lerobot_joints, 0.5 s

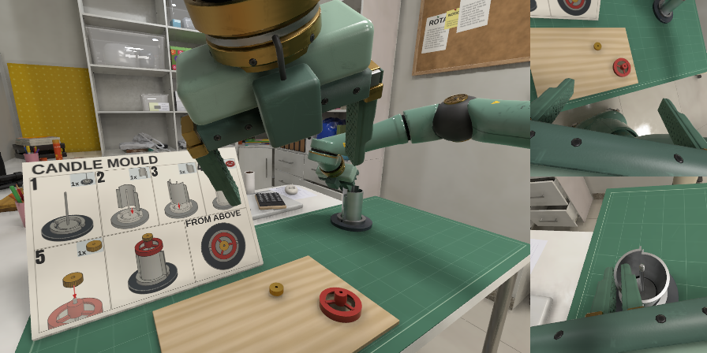R joints 114 25 -121 60 -150 108 81, 698 -391 870, 17 -74 -65, -98 -22 -1, 9. L joints 99 55 -40 143 134 -104 -84, 385 130 1053, 35 -52 -77, -51 -80 31, 110. Torso joints 190. Camera 213 289 1105, 78 -58 -24, -59 -80 0
{"right_j1.pos": 113.7, "right_j2.pos": 24.5, "right_j3.pos": -121.3, "right_j4.pos": 59.8, "right_j5.pos": -150.2, "right_j6.pos": 108.4, "right_j7.pos": 81.4, "right_grip.pos": 8, "left_j1.pos": 98.7, "left_j2.pos": 55.1, "left_j3.pos": -40.5, "left_j4.pos": 143.4, "left_j5.pos": 134.3, "left_j6.pos": -103.9, "left_j7.pos": -83.9, "left_grip.pos": 100, "t1.pos": 189.6}

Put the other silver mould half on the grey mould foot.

{"right_j1.pos": 112.7, "right_j2.pos": 24.4, "right_j3.pos": -121.2, "right_j4.pos": 59.6, "right_j5.pos": -150.5, "right_j6.pos": 107.8, "right_j7.pos": 82.2, "right_grip.pos": 0, "left_j1.pos": 98.7, "left_j2.pos": 55.1, "left_j3.pos": -40.5, "left_j4.pos": 143.4, "left_j5.pos": 134.2, "left_j6.pos": -103.9, "left_j7.pos": -83.9, "left_grip.pos": 100, "t1.pos": 189.6}
